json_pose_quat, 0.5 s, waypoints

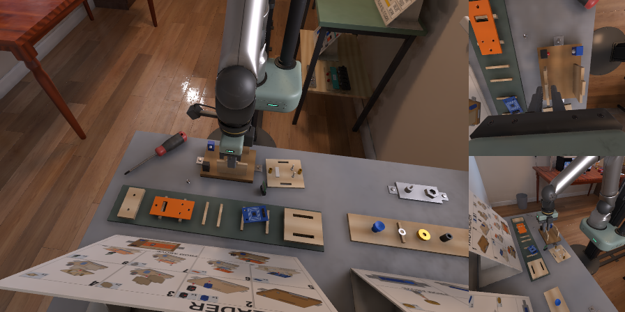R 503 12 838, 0 0 -100, -100 0 0, 16. Camera 874 52 1359, -59 -6 -80, -14 99 3
{"arm": {"position": [0.503, 0.012, 0.838], "rotation": [0.000, 0.708, -0.706, 0.002], "gripper": 0.016}}

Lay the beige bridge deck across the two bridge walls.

{"arm": {"position": [0.487, 0.094, 0.851], "rotation": [0.001, 0.706, -0.708, -0.001], "gripper": 0.091}}
